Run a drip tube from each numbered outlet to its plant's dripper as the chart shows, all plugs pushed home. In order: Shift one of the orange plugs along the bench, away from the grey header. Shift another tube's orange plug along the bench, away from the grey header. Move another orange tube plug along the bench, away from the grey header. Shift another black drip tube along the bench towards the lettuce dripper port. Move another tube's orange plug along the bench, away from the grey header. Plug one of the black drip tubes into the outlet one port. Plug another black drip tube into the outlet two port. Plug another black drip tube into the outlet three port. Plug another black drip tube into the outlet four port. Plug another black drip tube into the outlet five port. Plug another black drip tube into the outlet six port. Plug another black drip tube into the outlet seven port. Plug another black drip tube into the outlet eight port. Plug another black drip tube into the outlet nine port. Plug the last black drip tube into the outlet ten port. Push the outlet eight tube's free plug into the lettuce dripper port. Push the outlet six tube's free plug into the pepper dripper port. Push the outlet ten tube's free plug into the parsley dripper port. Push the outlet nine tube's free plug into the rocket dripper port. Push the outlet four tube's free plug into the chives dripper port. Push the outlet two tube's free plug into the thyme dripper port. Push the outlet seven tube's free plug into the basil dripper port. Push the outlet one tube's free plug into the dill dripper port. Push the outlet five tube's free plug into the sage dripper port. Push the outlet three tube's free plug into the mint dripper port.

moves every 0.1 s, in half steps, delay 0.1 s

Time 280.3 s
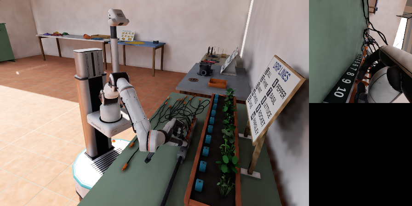C525 R546642449589543516485494599000t521554654i530579657m509564588r486561579l469560572e454582494

R498496502498500502500t501504498i499496498
R500488502496500501500t500499500i500501500
R502480502t500498500
R504472503494500499500t500498500i501502500
R504474503494500501500t500497500i501503500
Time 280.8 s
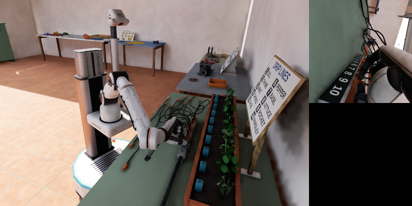C525 R546640449589544515485496599000t522552654i530580658m509564588r486561579l469560572e453580495

R502476502494500501500t500495500i500506500m500499503r500499502l500499502
R502480502494500501500t502497500i498505499m500499508l500500504
R500488502i497503499m500499508r500497509l500498505
Rt502500500m500500509r500498506l501497508
Ri497499500m500500508l501498505
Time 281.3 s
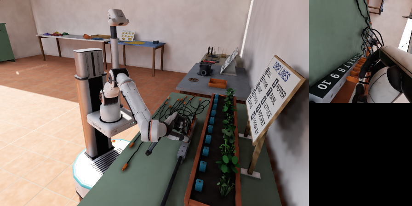C525 R547635449588545513485501599005t523548654i528586657m509563596r486558585l469558577e453577498

Rm500499507r500498505l500500504
R500498502m500499505l500500502
Rt501505500i500496500r500500506l501499504
Ri500495500
Rt500504500i500495500
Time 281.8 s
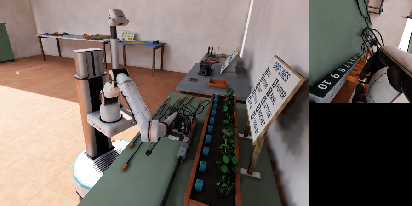C525 R547635449588545513485501599001t524550654i526583657m509561605r486557593l469556584e453577498

Rt500503500i501495500
Rt500503500i501495500
Rt500503500i501494500
Rt500503500i501494499
Rt500504500i500500499
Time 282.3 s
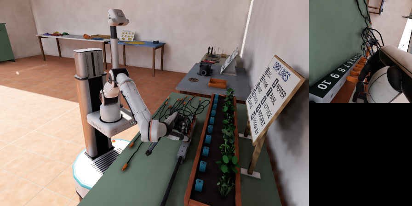C525 R547635449588545513485501599000t525554655i526577658m509561605r486557594l470556585e453577498

Rt500504498i500495497m500500499r500500499l500500499
Rt501509495i502490494m500500496r500500496l500500496
Rt502513493i503485492m500499495l501500496
Rt502514493i503485492m500500495r500500496l501501496
Rt502515492i502484491m500500495r500500496l501501496
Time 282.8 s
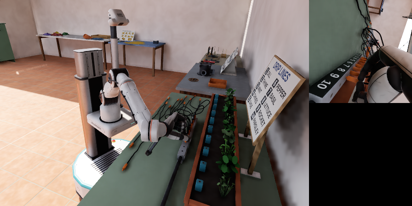C525 R547635449588545513485501599000t525555655i528576657m509561600r486557590l470556581e453577498

Rm500500495r499500496
Rm500500496r499501496l500501497
Rt502516492m500500496r500501496l500501497
Rm500500496r500501496l500501497
R498502502500502500500
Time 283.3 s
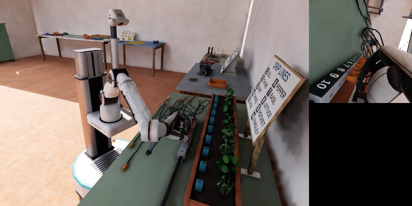C525 R547635449588545513485501599000t524556655i528575657m509561594r486558584l469558576e453577498

R498506502500510500500i502484490m500501497r499501497l500501497
R496510501
R496512499500492502500
R496514497500474502500i503485491m500502498r500502499
R498516498502470502500
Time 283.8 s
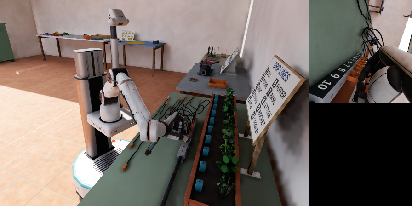C525 R547635449588545514484501599000t523556655i526575657m509562590r486559580l469559573e453576498

R498516498502480500500
R500516500500504500500
R501510504500524500500
R501510506500532502500
R499510504500524502500
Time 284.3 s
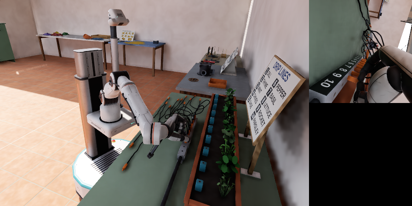C525 R547636449588545514484500599000t524556655i528575657m509564589r486560580l469559573e454580496

R496510501500498500500
R496510499500482500500
R498504498500492502500
R498502500500502502500
R498502502500504500500
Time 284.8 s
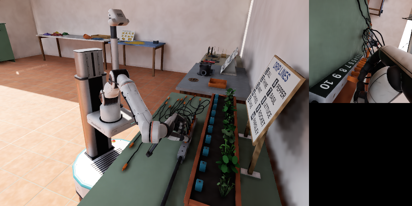C525 R547636449588545514484501599000t524557655i528575657m509564589r486560580l469559573e454578497

hold
hold
Rt503514492i502486491m500500501
Rt502506495i501494495m500498506r500499502l501498503
Rt501496499i499505499m500500509r500498505l501498505
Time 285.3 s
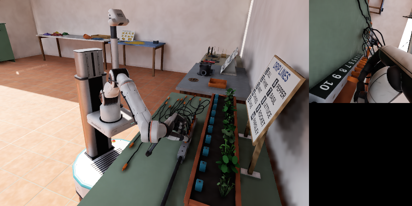C525 R547636449588545513486501599000t523557655i526574657m509564589r486560580l469559573e453577498

Rt502491500i499511500m499498515r500497511l501498507
Rt501491501i498511501l500499505
Rm500498506
Rt500498500i499502500m500500502r500500503l500500502
Rr500500503l501500502
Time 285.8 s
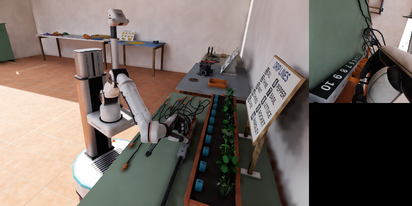C525 R547637449588545513486501599005t524547655i525586657m509561605r486557591l469556580e453577498

R492496500t500501500i500499500l501500502
R474490499l500500502
R458480495l500500502
R456468495l500499502
R458460493497496504500l501499501
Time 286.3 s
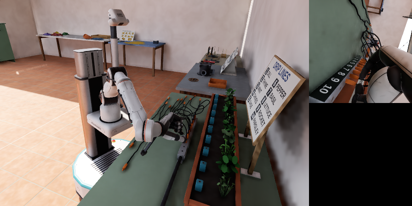C525 R540633448589545512486501599005t525548655i525586657m509561605r486557594l469556584e449574499

R457460491491492514500
R456468487483488525500
R458480485477488532500
R460492486475488534500
R460496486472488535500
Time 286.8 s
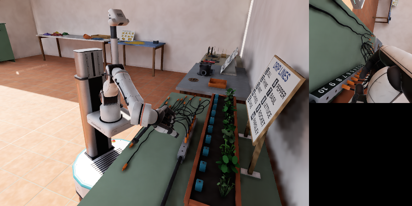C525 R528627444578562511477511597005t524548655i525586657m509561605r486557594l470555584e448572500

R460498486470488535500
R458500485470490535500
R456500485470490535500
R454500484470490535500
R452504484470490537500
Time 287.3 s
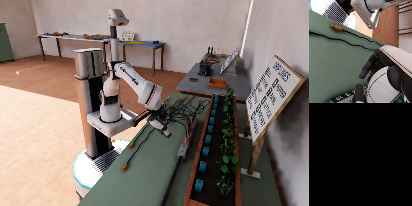C525 R516629439555583498462528588005t524548655i525586657m509561605r486557594l470555584e450569505

R449508481472488537500
R447510481474486537500
R447510481478484538500
R447514481479482541500
R449516479483482541500
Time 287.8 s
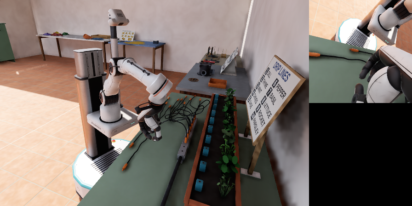C525 R499632432524595480439531573005t524548655i525586657m509561605r486557594l470555584e453565511

R453518482486480540500
R455520482488478540500
R455520482488476538500
R459520483488474538500
R458518485484474538500
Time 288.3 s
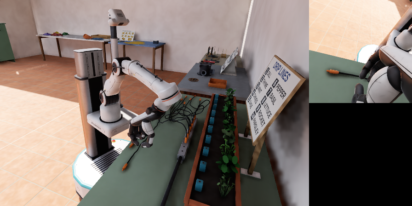C525 R486638427499596472419516557005t524548655i525586657m509561605r486557594l470555584e456565513

R460518486482474535500
R458520485483474533500
R462524486484476529500
R470530488485480523500
R483536492
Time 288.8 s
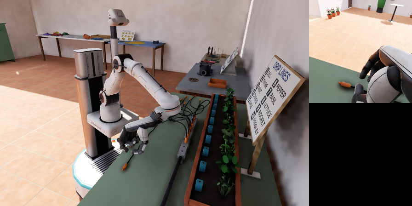C525 R474643421481588456406497535005t524548655i525586657m509561605r486557594l470555584e456562518

R493534494
R498516498
R500504500
R500498502500498500500
hold
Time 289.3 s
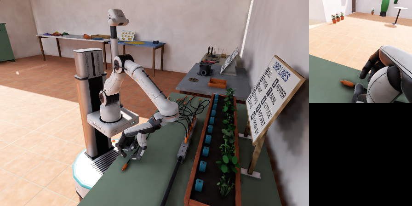C525 R473649420479586453406495533005t524548655i525586657m509561605r486557594l470555584e457562518

hold
R495504487
R490510471498502500500
R487514465
R486512469
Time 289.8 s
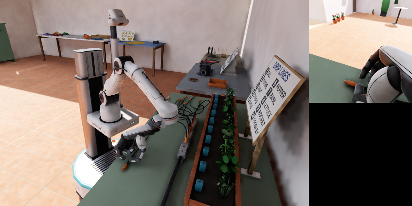C525 R472651416479586453406495533005t524548655i525586657m509561605r486557594l470555584e458564516

R490512480
R496514491
R498514498
R498512500
R498508502
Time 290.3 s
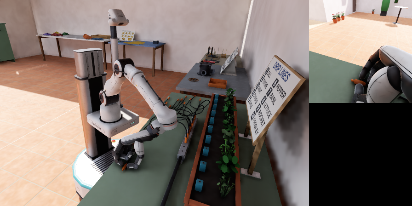C525 R470655412479586453406495533004t525548655i525586657m509561605r486557594l470555584e458567512

hold
hold
Rt499501501i500497500
Rt499504501i501495500
Ri501495500
Ri501494499
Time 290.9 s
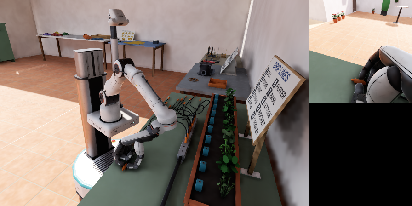C525 R470655412479586452406496533002t526549654i525584657m509561605r486557594l470555584e458567512

Rt498503500i500494500
Rt499500499i500498499
Rt499502498i500498498m500500498r500501498l500500498
Rm500500496r500501496l500501497
R498502502t499504499i500496498m500500496r500500496
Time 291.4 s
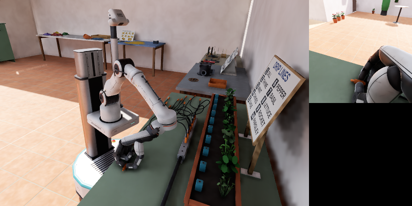C525 R470655412479586453406495533000t526551654i526579657m509561605r486557594l470555584e459567512

R498494502m500500496r500501496l501501498
R498486502l501500498
R498476502t500504499m500500498
R500468502i501496499m500501497r500501497l500500498
R500464502t501505498m500500496r500501496l500501497
